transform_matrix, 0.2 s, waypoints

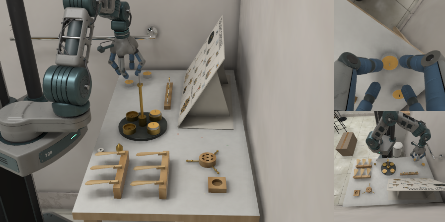R 83 523 64, 1 10 -100, -31 94 9, 55, tips 0 -28 155, 36 0 158, 0 46 157, -36 0 157. Base. Camera 1058 -693 803, -47 72 -52, 85 53 -3
matrix: -0.949 -0.315 0.008 0.083 -0.313 0.945 0.097 0.523 -0.038 0.090 -0.995 0.064; gripper: 0.055; thumb: 0.000 -0.028 0.155; index: 0.036 0.000 0.158; middle: 0.000 0.046 0.157; ring: -0.036 0.000 0.157
base: 0.000 0.000 0.000

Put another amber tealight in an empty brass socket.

matrix: -0.939 -0.343 0.023 0.083 -0.342 0.938 0.058 0.524 -0.042 0.046 -0.998 0.066; gripper: 0.053; thumb: 0.000 -0.035 0.157; middle: 0.000 0.036 0.157
